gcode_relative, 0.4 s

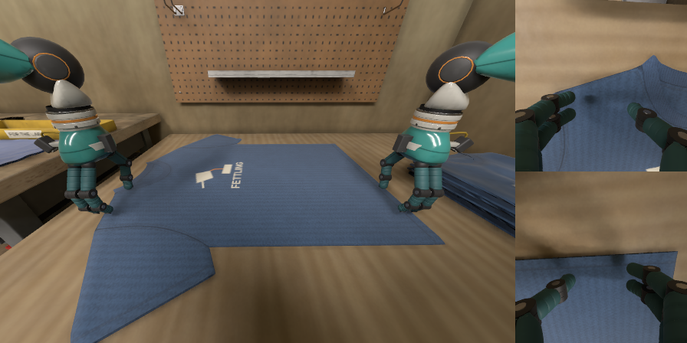R 504 -306 34, 0 0 -100, -100 -1 0, 63, tips 0 -41 146, 12 39 147, -12 39 147. L 495 308 37, 0 0 -100, 100 1 0, 64, tips 0 41 145, 12 -39 146, -12 -39 146. Base. Head 0 30. Camera 199 0 265, 87 0 -50, 0 -100 0

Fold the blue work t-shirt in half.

T1 G91 G1 X-0.5 Y0.1 Z-2.7 A0.0 B0.0 C0.0 S63.1
T2 G91 G1 X0.0 Y-0.1 Z-2.5 A0.0 B0.0 C0.0 S63.7
